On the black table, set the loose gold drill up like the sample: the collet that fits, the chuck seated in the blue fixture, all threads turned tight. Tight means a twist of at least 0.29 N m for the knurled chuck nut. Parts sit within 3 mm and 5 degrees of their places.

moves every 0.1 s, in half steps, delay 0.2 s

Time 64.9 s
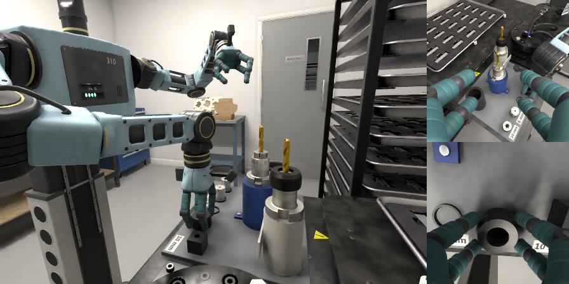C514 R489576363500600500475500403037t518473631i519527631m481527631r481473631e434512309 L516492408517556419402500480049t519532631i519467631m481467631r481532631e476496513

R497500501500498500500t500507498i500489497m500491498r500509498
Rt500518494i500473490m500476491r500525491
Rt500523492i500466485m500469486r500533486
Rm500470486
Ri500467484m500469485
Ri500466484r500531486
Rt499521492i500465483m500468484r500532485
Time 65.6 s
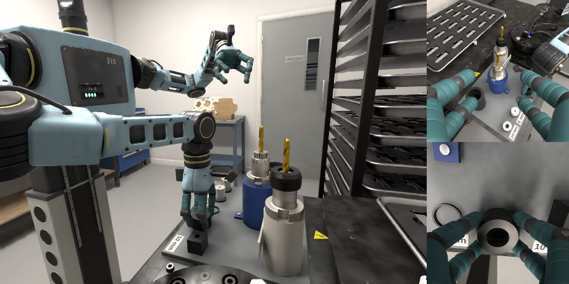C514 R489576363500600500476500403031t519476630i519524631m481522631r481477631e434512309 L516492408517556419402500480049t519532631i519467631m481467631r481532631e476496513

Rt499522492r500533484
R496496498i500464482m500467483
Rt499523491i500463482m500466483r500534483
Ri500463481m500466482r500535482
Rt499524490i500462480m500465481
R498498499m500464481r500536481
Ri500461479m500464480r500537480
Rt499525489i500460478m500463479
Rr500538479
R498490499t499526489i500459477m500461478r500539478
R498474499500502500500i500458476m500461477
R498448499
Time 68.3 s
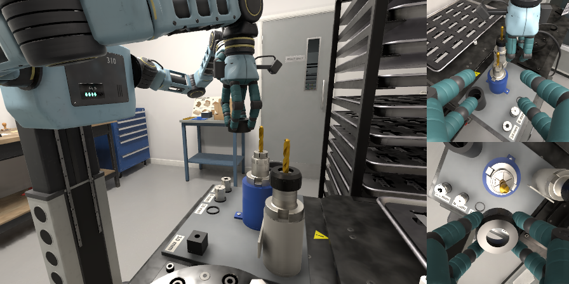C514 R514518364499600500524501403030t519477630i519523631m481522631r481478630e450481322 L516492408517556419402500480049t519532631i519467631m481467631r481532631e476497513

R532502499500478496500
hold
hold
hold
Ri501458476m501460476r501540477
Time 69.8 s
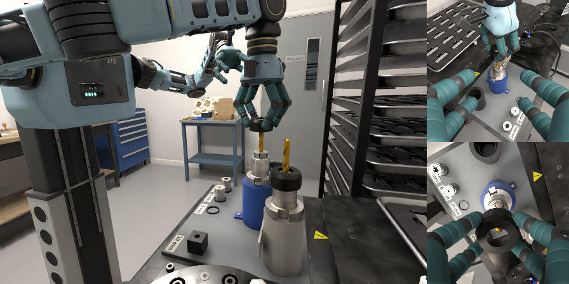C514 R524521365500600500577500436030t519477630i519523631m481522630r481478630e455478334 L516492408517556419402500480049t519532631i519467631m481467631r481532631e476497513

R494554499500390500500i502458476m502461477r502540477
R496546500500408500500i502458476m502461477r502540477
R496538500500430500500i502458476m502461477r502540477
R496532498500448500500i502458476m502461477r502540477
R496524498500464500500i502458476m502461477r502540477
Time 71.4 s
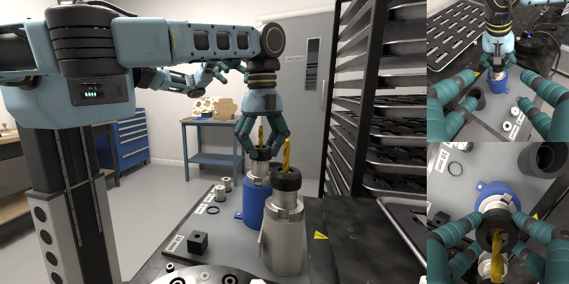C514 R525536365500600500598500519030t519477630i519523631m481522630r481478630e455485333 L516492408517556419402500480049t519532631i519467631m481467631r481532631e476497513

R496502500500664500500i502459476m502460476r502540476
R496502500500666500500i502459476m502460476r502540476
R496502500500666500500i502459476m502460476r502540476
R496502500500666500500i502459476m502460476r502540476e502512505
R496502500500666500500i502459476m502460476r502540476
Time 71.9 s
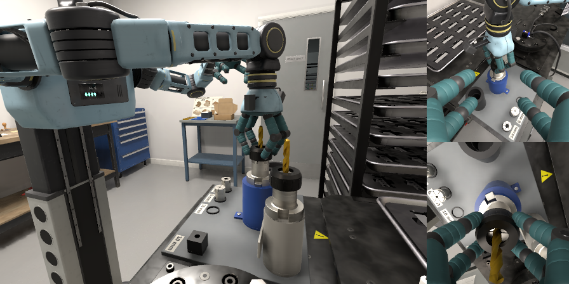C514 R524536365500600500562500422030t519477630i519523631m481522630r481478630e455486333 L516492408517556419402500480049t519532631i519467631m481467631r481532631e476497513

R496502500500666500500i502459476m502460476r502540476
R496502500500666500500i502459476m502460476r502540476
R496502498500666500500i502459476m502460476r502540476
R496502498500666500500i502459476m502460476r502540476
R496502498500666500500i502459476m502461476r502540476
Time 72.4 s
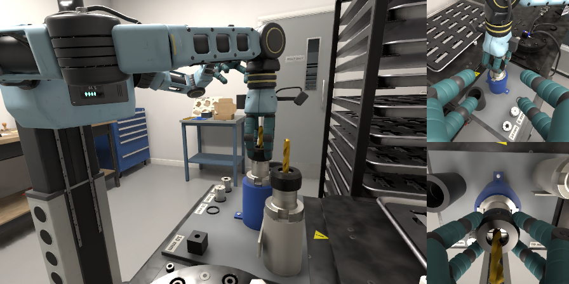C514 R524536365500600500458500409030t519477630i519523631m481522630r481478630e455487333 L516492408517556419402500480049t519532631i519467631m481467631r481532631e476496513

R496502498500664500500i502459476m502461476r502540476
R496502498500664500500i502459476m502460476r502540476
R496502498500666500500i502459476m502461476r502540476
R496502498500666500500i502459476m502461476r502540476
R496502498500666500500i503459476m502461476r502540476
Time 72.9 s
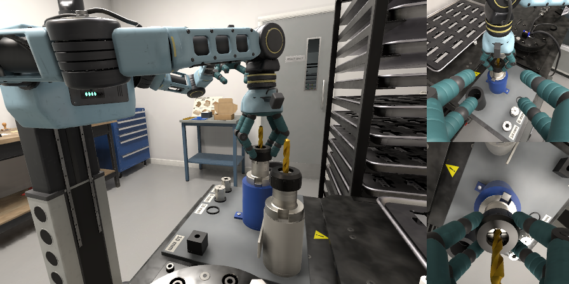C514 R524536365500600500400500497030t519477630i519523631m481522630r481477630e455488333 L516492408517556419402500480049t519532631i519467631m481467631r481532631e476496513

R496502498500666500500i503459476m503461476r503540476
R495502497502666501500i503459476m503461476r503540476
R495502497502666501500i503459476m503461476r503540476
R495502497500666500500i503459476m503461476r503540476e501516507
R495502497500666500500i503459476m503460476r503540476
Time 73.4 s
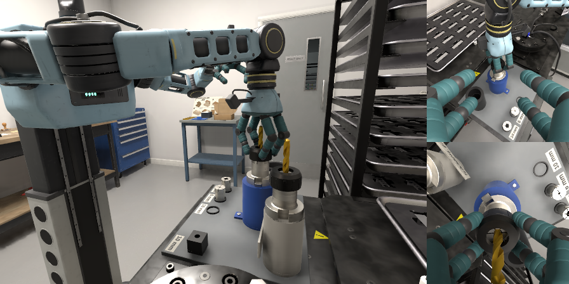C514 R524536365500600500453500588030t519477630i519523631m481522630r481477630e455489333 L516492408517556419402500480049t519532631i519467631m481467631r481532631e476496513

R494502499500666500500i503459476m503460476r503540476
R494502499502638501500i503459476m503460476r503540476
R494502499500592500500i503459476m503460476r503540476
Ri503459476m503460476r503540476
Ri503459476m503460476r503540475
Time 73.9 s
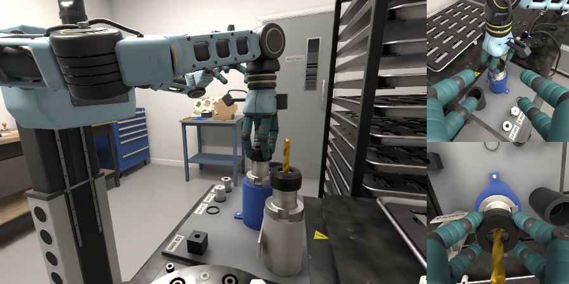C514 R525536365500600500548500588030t519477630i519523631m481522630r481477630e455491334 L516492408517556419402500480049t519532631i519467631m481467631r481532631e476497513

Ri503459476m503460476r503540475
Ri503459476m503460476r503540476
Ri503459476m503460476r503540476
R496498500500500500500i503459476m503460476r503540476
Ri503459476m503460476r503540476
Ri503459476m503460476r503540476
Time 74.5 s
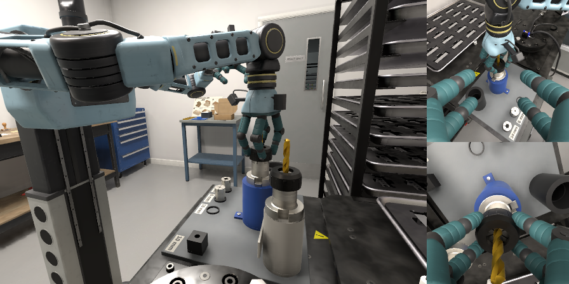C514 R525536365500600500571500571030t519477630i519523631m481522630r481478630e454492334 L516492408517556419402500480049t519532631i519467631m481467631r481532631e476497513

Ri503459476m503460476r503540476
Ri503459476m503460476r503540476
Ri503459476m503460476r503540476
Ri503459476m503460476r503540476
Rt498525491i503459476m503460476r503540476
Rt499518494i502469485m502470485r502530485
R494500499t500505498i501490497m501491497r501510497
R494502499t500499500i500501500m500501500r500499500
Rt500497500i500503500m500503500r500497500
R494502499500488500500t500496500i500504500m500504500r500496500
R496502500500444500500
R496500500500398500500r500498500
R496498498500362500500m500501500
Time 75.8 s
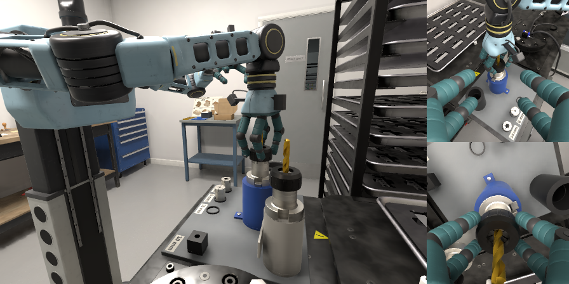C514 R524537365500600500568500573039t520473630i519528631m481527631r481473630e454492334 L516492408517556419402500480049t519532631i519467631m481467631r481532631e476497513

R496498498500346500500i500501500m500502500r500498500
R496498498500340500500t499499500i500501500m500502500
R496498498500338500500t499499501i500501500m500502500
R496500498500336500500t499498501i500501500
R496500500500336500500r500499501
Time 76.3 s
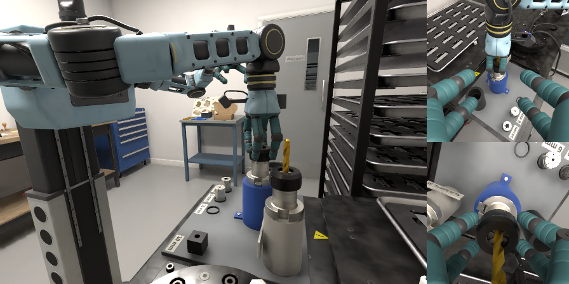C514 R524537365500600500483500598042t519471630i519529631m481529631r481471630e454490333 L516492408517556419402500480049t519532631i519467631m481467631r481532631e476497513

R496498500500336500500m500501500
R496498498500336500500
R496498498500336500500
R496500498500336500500
R496498500500338500500
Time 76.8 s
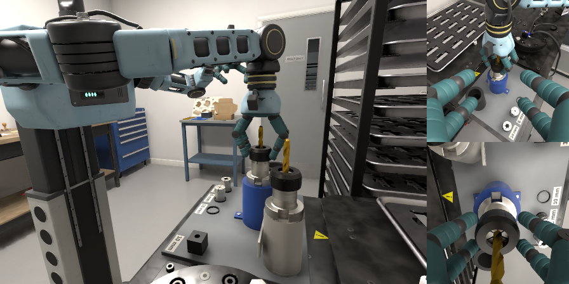C514 R524537365500600500404500528044t518470631i519530631m481530631r481470631e455489333 L516492408517556419402500480049t519532631i519467631m481467631r481532631e476497513

R496498500501338498500
R496498498501336498500
R496498498501336498500
R496498498500336500500
R496500498500336500500
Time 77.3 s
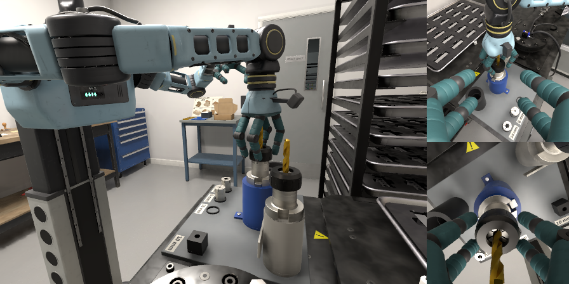C514 R524537365500600500432500427044t518470631i519530631m481530631r481470631e455487333 L516492408517556419402500480049t519532631i519467631m481467631r481532631e476497513

R496500498500336500500
R496500498500336500500
R496498498500338500500
R496498498500338500500
R496498498500336500500
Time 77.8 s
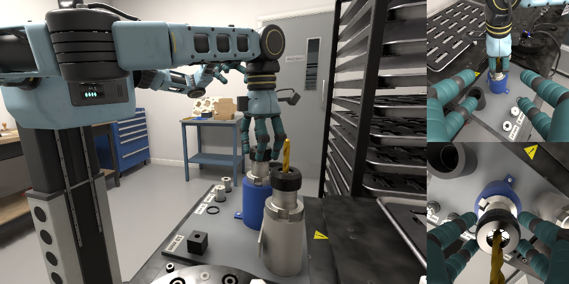C514 R524537365500600500536500407044t518470631i519530631m481530631r481470631e455486333 L516492408517556419402500480049t519532631i519467631m481467631r481532631e476497513

R496498498500336500500
R496498500502336501500
R496498500502348501500
R496500498500390500500
R496500498500438500500
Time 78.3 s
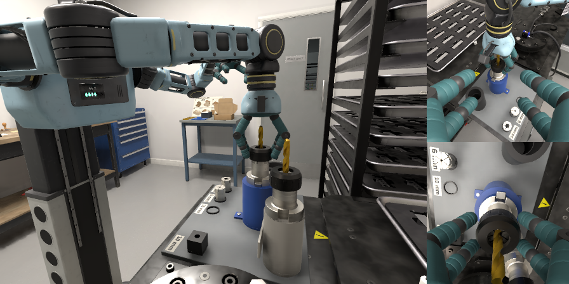C514 R524537365500600500600500490044t518470631i519530631m481530631r481470631e454485332 L516492408517556419402500480049t519532631i519467631m481467631r481532631e476497513

hold
hold
hold
hold
Rt500505500i500495500m500496500r500505499
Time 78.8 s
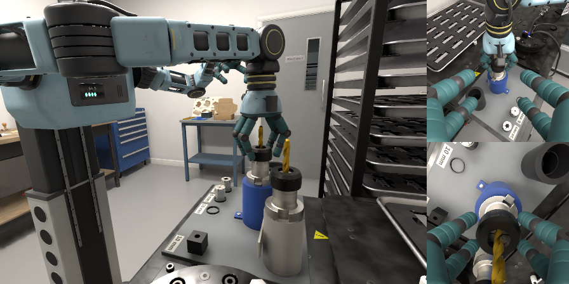C514 R524537365500600500596500527044t518470631i519530631m481530631r481470631e454485332 L516492408517556419402500480049t519532631i519467631m481467631r481532631e476497513

Rr500505499
R496498498500502500500t500505500m500496500r500505500
R496498498500510500500t500505500i500499500m500496500r500504500
R496498498500552500500t500502500i500501500m500496500r500504500
R496498498501598498500t500505498i500492498m500493498r500508498e503510504
R496500498501636498500t500516494i500474491m500476491r500524491
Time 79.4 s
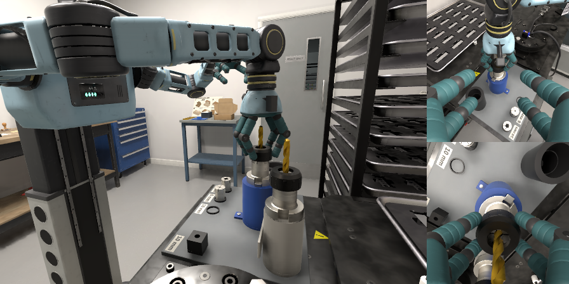C514 R524537365500600500597500524035t518475631i519527631m481526631r481475631e455485333 L516492408517556419402500480049t519532631i519467631m481467631r481532631e476497513

R498500499500654500500t500526488i500460480m500462481r500537481
R496498498500660500500t500528487i500458477m500459478r500540478
R496498498500662500500t500527488m500461479
R496498498500664500500
R496498498500664500500
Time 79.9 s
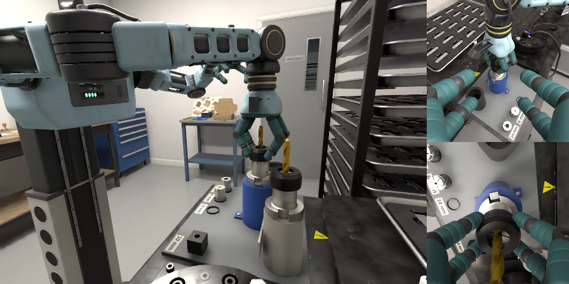C514 R524537365500600500585500447030t519478630i519524630m481523630r481478630e455486333 L516492408517556419402500480049t519532631i519467631m481467631r481532631e476497513

R496498498500664500500
R496498498500664500500
R496498498498664499500
R496498498498664499500
R496498498498664499500
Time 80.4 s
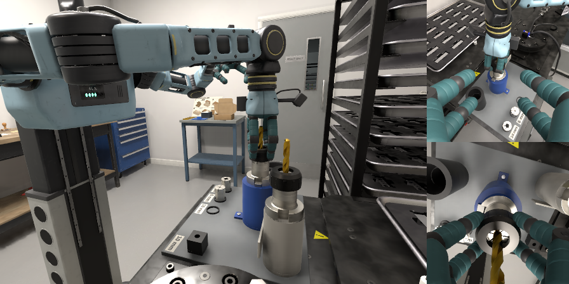C514 R524537365499600500479500402029t520478630i519523630m481523630r481478630e455487333 L516492408517556419402500480049t519532631i519467631m481467631r481532631e476497513

R496498498500664500500
R495498497500664500500
R495498497500664500500e500510504
R494498499500664500500
R494498499500664500500
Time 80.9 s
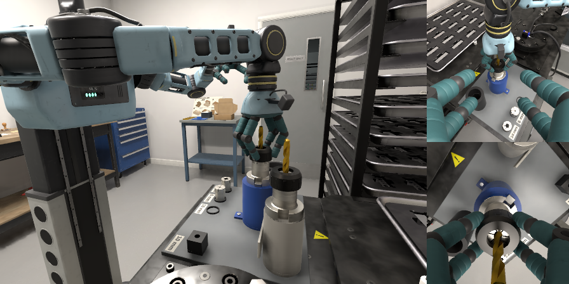C514 R524537365499600500403500475029t520478630i519523630m481523630r481478630e455488333 L516492408517556419402500480049t519532631i519467631m481467631r481532631e476497513

R494498499500664500500
R494498499500664500500
R494498499500664500500
R494498499500664500500
R494498499500664500500
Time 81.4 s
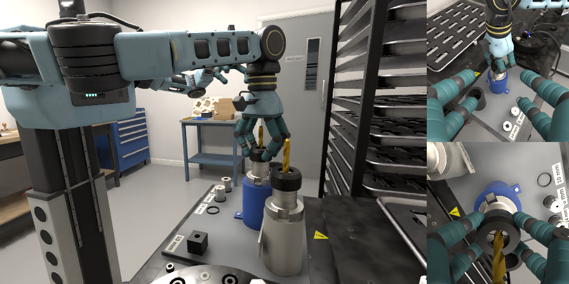C514 R525537365500600500435500576029t520478630i519523630m481523630r481478630e454489333 L516492408517556419402500480049t519532631i519467631m481467631r481532631e476497513

R494498499500664500500
R496498500500664500500
R496498500500656500500e502512513
R496498500500614500500
R496496500500566500500
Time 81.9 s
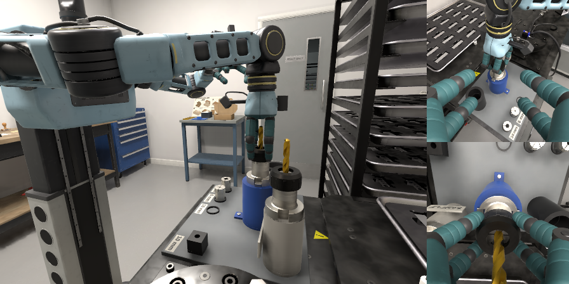C514 R525537365500600500539500592029t520478630i519523630m481523630r481478630e454490333 L516492408517556419402500480049t519532631i519467631m481467631r481532631e476497513

hold
Rt499524490i501463480m501464482r501536480
Rt499518494i501470487m501473488r501529487
Rt499519493i501468486m501471487r501531486
Rt499516494i501474489m501475490r501526489
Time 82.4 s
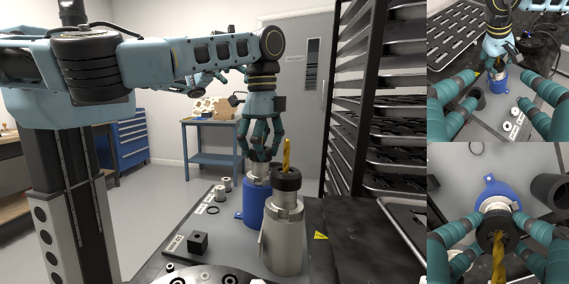C514 R524537365500600500571500570030t519478630i519524630m481523630r481477630e454492334 L516492408517556419402500480049t519532631i519467631m481467631r481532631e476497513

Rt500506499i500491498m500491498r500509498
Rt500499500i500501500m500501500r500499500
R496498500t500497500i500503500m500503500r500497500
R496498500500490500500t500496500i500504500m500504500r500496500
R496498500500450500500
R496498500500402500500
R496500498500366500500
R496500498500346500500
R496498498500340500500r500499500
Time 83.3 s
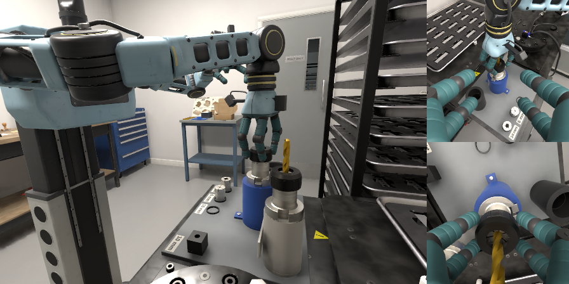C514 R524537365500600500555500583040t519472630i519528631m481528630r481472631e455491334 L516492408517556419402500480049t519532631i519467631m481467631r481532631e476497513

R496498498500338500500t500499500i500501500m500501500
R496498498500336500500t499498500m500502500r500498500
R496498500500336500500i500502500
R496498498500336500500
R496498498500336500500t500499501m500501501
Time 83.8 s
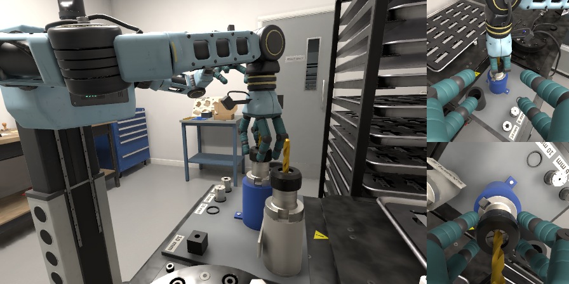C514 R524537365500600500464500593041t519472630i519529631m481529630r481471631e455490333 L516492408517556419402500480049t519532631i519467631m481467631r481532631e476497513

R496500498500336500500
R496500500500336500500
R496500500500336500500
R496498500500336500500
R496498498501336498500
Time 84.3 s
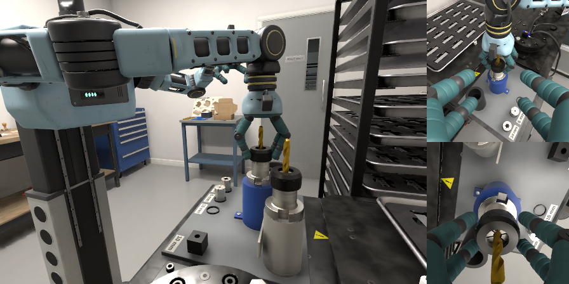C514 R524537365500600500400500509044t519470631i519530631m481530631r481470631e455488333 L516492408517556419402500480049t519532631i519467631m481467631r481532631e476497513

R496498498501336498500
R496498498500336500500
R496498498500336500500
R496498498500336500500
R496498498500336500500
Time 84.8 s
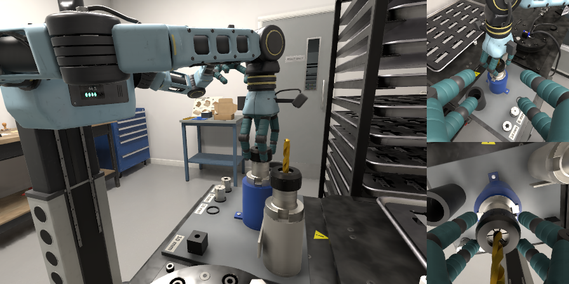C514 R524537365500600500458500409044t519470631i519530631m481530631r481470631e455487333 L516492408517556419402500480049t519532631i519467631m481467631r481532631e476497513

R496498498500336500500
R496498498500338500500
R496500498500338500500
R496500498500336500500
R496498498500336500500
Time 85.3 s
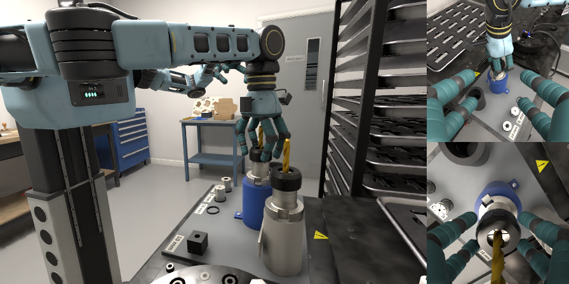C514 R524537365500600499553500416044t519470631i519530631m481530631r481470631e455486333 L516492408517556419402500480049t519532631i519467631m481467631r481532631e476497513

R496498500502344501500
R496498500502386501500
R496500498500434500500
hold
R496500498500490500500
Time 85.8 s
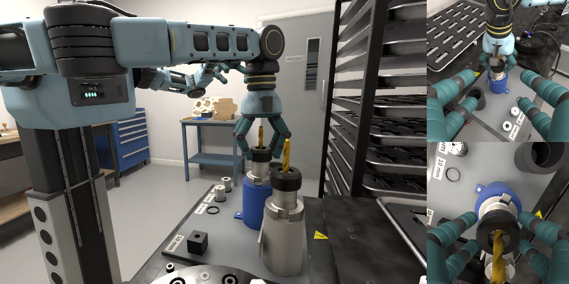C514 R524537365500600500599500515044t519470631i519530631m481530631r481470631e454485332 L516492408517556419402500480049t519532631i519467631m481467631r481532631e476497513

hold
hold
hold
Rt500505500i500496501m500494500r500505501
hold
R496498498500502500500t500505500i500495500m500494500r500505500
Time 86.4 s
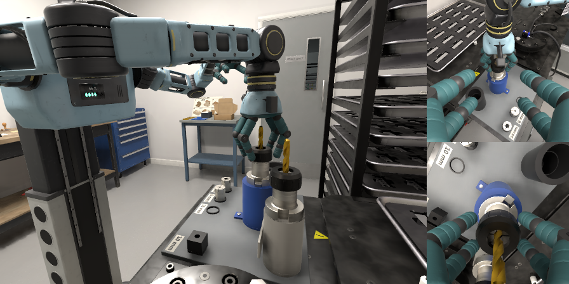C514 R524537365500600500596500527044t519470631i519530631m481530631r481470631e454485332 L516492408517556419402500480049t519532631i519467631m481467631r481532631e476497513

R496498498500510500500t500505500i500495500m500499500r500506500
R496498500500552500500t500501500i500494500r500501500
R496498500500598500500t500506498i500492498m500490497r500509497e500508504
R496498498500636500500t500517494i500476491m500472490r500525490
R496498498500654500500t500527488i500462480m500459479r500539480
